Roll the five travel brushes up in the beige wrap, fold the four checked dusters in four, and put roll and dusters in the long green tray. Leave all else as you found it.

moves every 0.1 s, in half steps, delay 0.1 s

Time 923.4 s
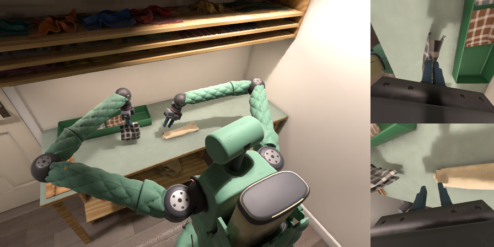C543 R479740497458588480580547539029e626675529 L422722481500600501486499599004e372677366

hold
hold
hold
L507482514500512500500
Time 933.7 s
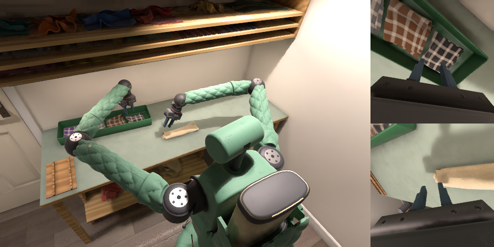C543 R479740498458588480580547539029e626675529 L411737529500600500573500569040e384685405

hold
hold
R512496505498512493506 L518496492500488500504
R522496508495526488511 L534494485500478500508
R528492511493530486500 L544492480500476500500
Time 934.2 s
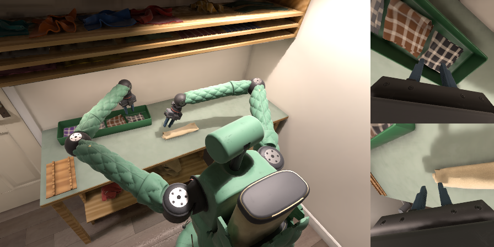C543 R480740498459589480582545535029e626674528 L413737529500600500570500571040e384685404

R529492512495530485505e504480495 L548492478500474500506
R532492515495530485500e505478494 L551494478500474500500
R535492514495530485505e505482494 L554494477500476500504
R535492514495530485500e507486495 L555494476500476500500
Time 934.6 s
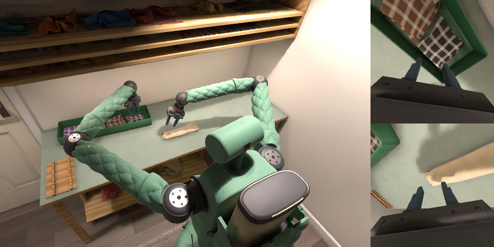C543 R486739501465592485592537513045e629668527 L423736524500600501555499584052e383684403

R534494513495530485505e505488497 L558494476500476500504
R532494512495530485500e503488497 L558496476500474500500
R531496510495528485505e503488497 L556496477500474500504
R529498512496530486500e501488496 L554498480498476499500
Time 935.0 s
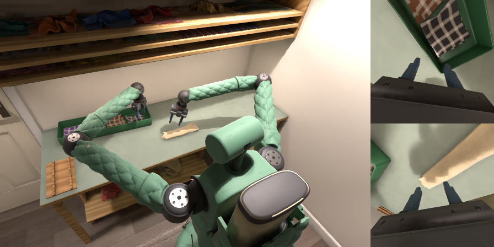C543 R494738504473595488596526489055e632664525 L435736519500600501538499593060e383683402

R528498513499532489505e504488495 L555498482498476499504
R529498512499532489500e505490497 L558498481500476500500
R528498511498532490505e503490497 L560500483500476500504
R528500511498532490500 L560502483500474500500
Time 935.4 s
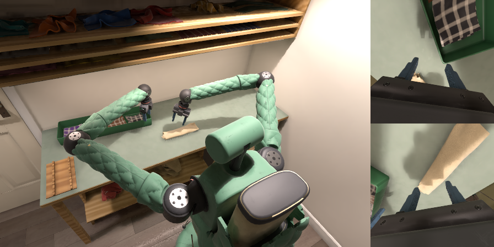C543 R500738507479597491593517466065e635659523 L447736515500600501520499598068e384682404

R526502509501530490500 L557502483500476500500e513498525
R515500505501518493500 L535500490500486500500
R506498500 L511496496
hold
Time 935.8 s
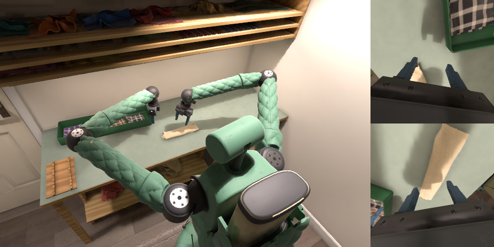C543 R505739509484599494585511448070e636656522 L457737512499600501504499600072e386680407

hold
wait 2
R500496497 L500498497
hold
hold
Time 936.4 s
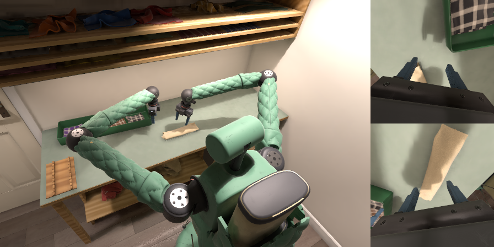C543 R505739509484599494585511448070e636656522 L457737512499600501504500600072e386680407

hold
R511500502500514497505 L525500492500490500504
R522502508499528492510 L551504486500478500508
R526500509499532489500e494490498 L561506484500476500500
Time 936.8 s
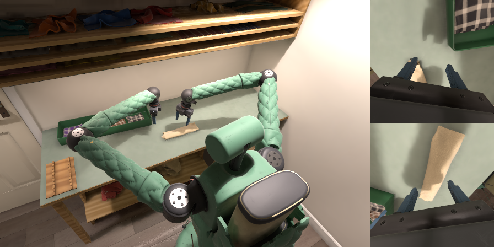C543 R506739510486599495581509441080e637656522 L461737511500600500498500600072e386680408

R525500508499532489504e493488496 L557506483500476500511
R523502507499532489500e494492498 L555506482500474500500
R522504505499530492500e493496499 L552508482500476500500e516500527
R522510508501524493500 L554514480500478500500e516502527
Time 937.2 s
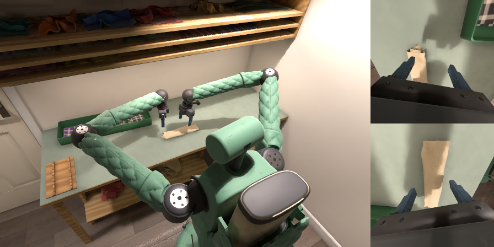C543 R511740512493600497565502424084e637652520 L473739507499600500479499598084e389680412

R522518508502520494504 L554522480500482500504e515508526
R520526507502518494500 L551530480498484499500
R519528506502516494500 L547530482500482497500
R516526503502518494500 L544528482501482498500
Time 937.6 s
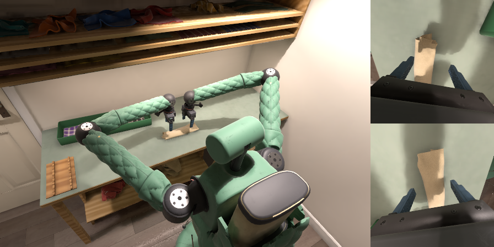C543 R516745514497600499552501415088e638652520 L485745503499600500465500594088e392680417

R513522503502516494500 L534524485500484500500
R507512501501510496500 L518512492500490500500
R501502498501504498503 L507502495500498500503
R500496497500500500500
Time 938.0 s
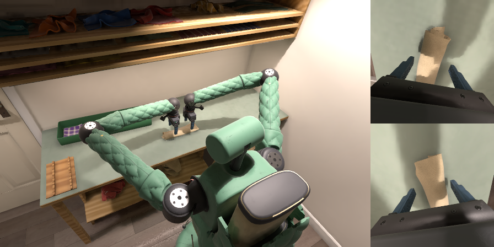C543 R518750515500600500543500410088e638653520 L491750501499600500456500590088e394682421

Re489500504
hold
hold
hold
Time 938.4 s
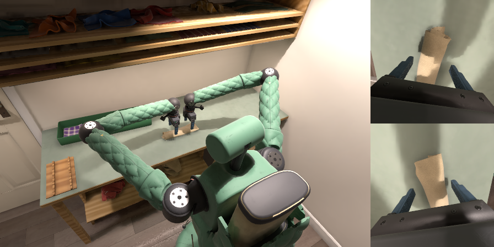C543 R518750515500600500543500410091e637652520 L491750501499600500457500590091e395682421

hold
R500508497 L500508497500500500497
R500518497500500500497 L500518497
R500526497 L500526497
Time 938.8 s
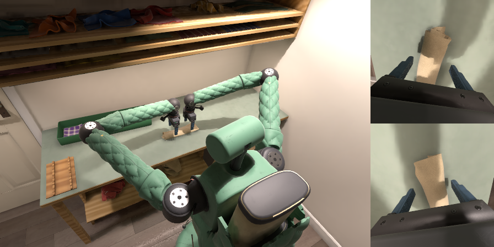C543 R518751514500600500544500410091e637652520 L491751501499600500457500590088e395682421

R500528497 L500528497
R500528497 L500528497
R500528497 L500528497
R500524497e485518508 L500524497
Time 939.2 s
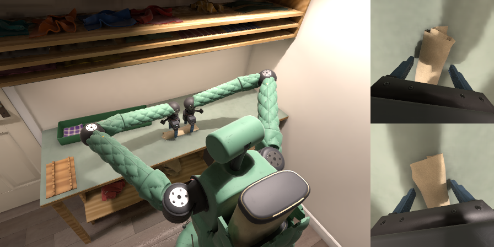C543 R518758514500600499544499410088e636656522 L491758501500600500457500590088e394686421

R500518497e485512505 L500518497501500498497e502514504
R500508497 L500510497
hold
hold
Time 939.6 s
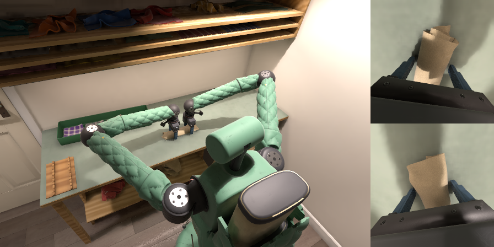C543 R518762514500600499544500410088e635657523 L491762500500600500457500590085e394688421

R501498498
hold
R500498497
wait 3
R500496497500500500497 L501496498502500501497
hold
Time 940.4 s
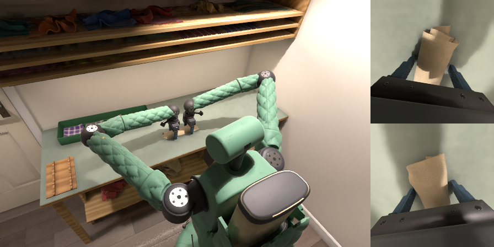C543 R519762514500600499544500410088e635658523 L491762500500600500457500590085e394688421

L500498497500500500497
R501498498500500500497 L500498497
hold
hold
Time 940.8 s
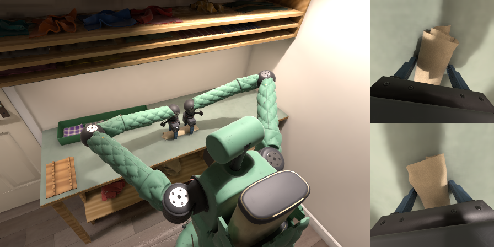C543 R519762514500600499544499410082e635658523 L491762500500600500457500590079e394688422

R498498499501500498497 L500498497500500500497
hold
R500496497502500501497 L498496499500500500497
hold
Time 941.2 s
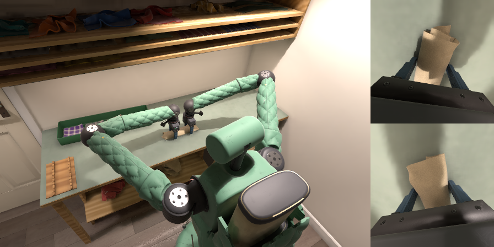C543 R519762514501600500544499410079e634657523 L491762500500600500457500590076e394688422

R500496497500500500497 L501496498
L501498498500500500497
R498498499500500500497
L500498497500500500497
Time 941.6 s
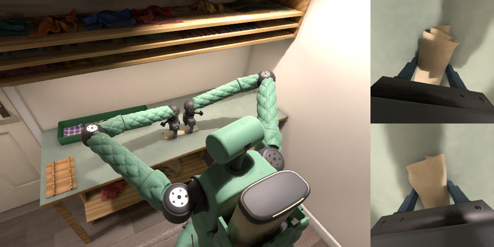C543 R519762514500600500543500410073e635657523 L491762500500600500457500590070e394688422

R501498498500500500497
L500498497500500500497
R500496497500500500497
hold
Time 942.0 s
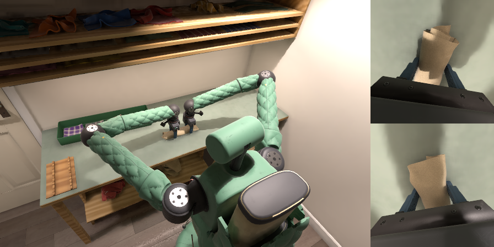C543 R519762514500600500543500410067e635658523 L491762500500600500457500590064e394688422

hold
R500498497500500500497 L500496497500500500497
hold
R501498498500500500497 L501496498502500501497
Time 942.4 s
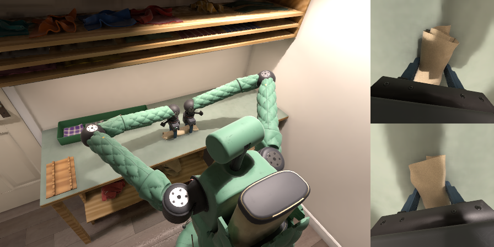C543 R519762514500600500543500410061e635658523 L491762500500600500457500590061e394688422

hold
L498498499500500500497
L498498499
hold
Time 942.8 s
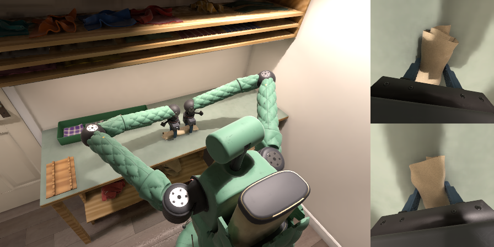C543 R519762514500600499544499410058e635658523 L491762500499600500457500590055e394688422

R498496499501500498497 L501496498500500500497
hold
R500498497500500500497 L500498497501500498497
hold
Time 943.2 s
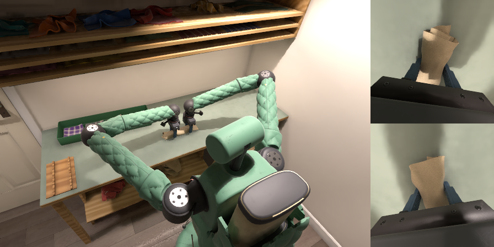C543 R519762514501600500543500410055e634658523 L491762501499600500457500590052e395688422

R500496497500500500497
hold
R500498497502500501497 L500496497500500500497
hold
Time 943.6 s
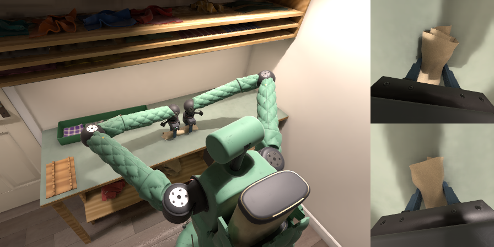C543 R519762514500600499543499410049e635658523 L491762500500600500457500590049e394689422

R501498498500500500497 L498498499500500500497
R500496500
L501498498500500500497
hold
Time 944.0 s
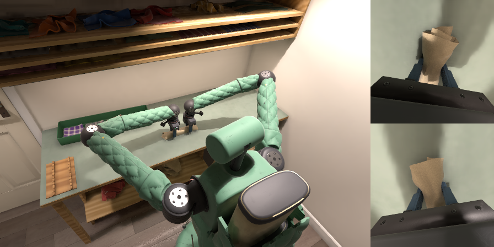C543 R519762514500600500543500410044e635658523 L491762500500600500457500590043e394689421

R500498497
hold
hold
hold
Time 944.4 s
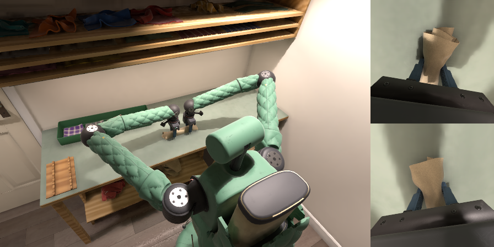C543 R519762514500600500543500410043e635658523 L491762500500600500457500590040e394689422

L500496497500500500503
hold
hold
L498498499
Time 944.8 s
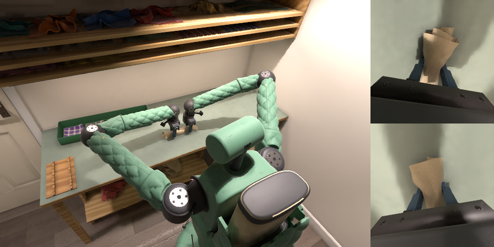C543 R519762514500600500543500410043e635658523 L491762500500600500457500590044e394688422

L498498499500500500497
hold
L501498498502500501509
hold
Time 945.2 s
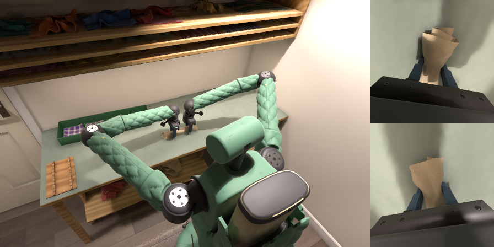C543 R519762514500600500543500410043e635658523 L491762500500600500457500590041e394689422

hold
hold
hold
hold
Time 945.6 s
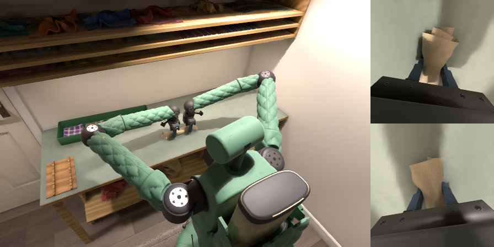C543 R519762514500600500543500410043e635658523 L491762500499600500457499590042e394688422

hold
hold
hold
hold
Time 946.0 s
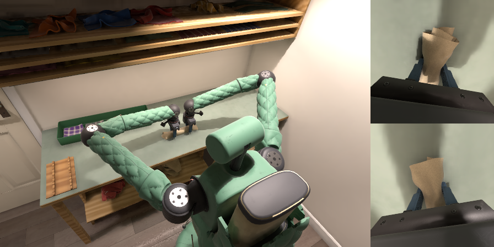C543 R519762514500600500543500410043e635658523 L491762500499600500457499590042e394688422

hold
hold
hold
hold
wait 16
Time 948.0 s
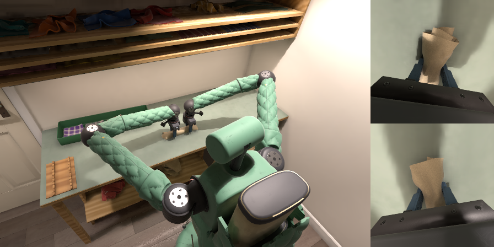C543 R519762514500600500543500410043e635658523 L491762500499600500457499590042e394688422

hold
hold
hold
hold
R500496497500500500497 L500496497500500500497
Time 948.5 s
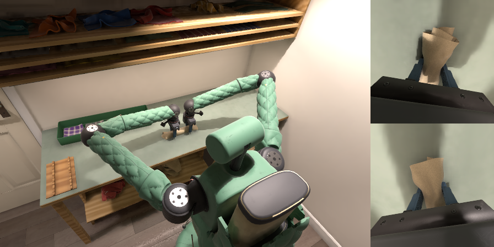C543 R519762514500600500543500410043e635658523 L491762500499600500457499590042e394688422

hold
hold
hold
L500498497500500500497
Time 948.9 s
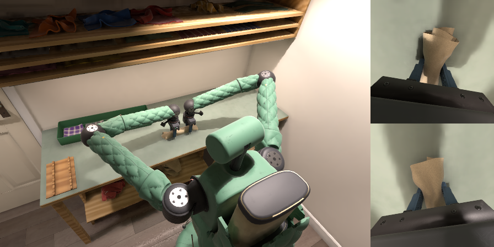C543 R519762514500600500543500410043e635658523 L491762500499600500457499590040e394688422

hold
R500498497500500500497 L498498499500500500497
hold
R500498500500500500497
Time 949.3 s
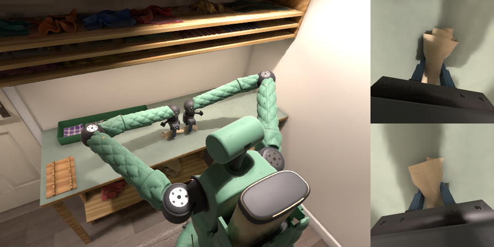C543 R519762514500600499543500410038e635658523 L491762500499600500457500590034e394688422

hold
L501498498
R500496497501500498497 L501498498500500500497
hold
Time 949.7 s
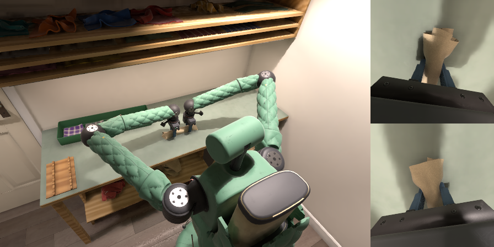C543 R519762514500600499543499410032e635658523 L491762500499600500457500590031e394688422

R500498497500500500497 L500498497500500500497
hold
R500498497500500500497 L500498497500500500497
hold
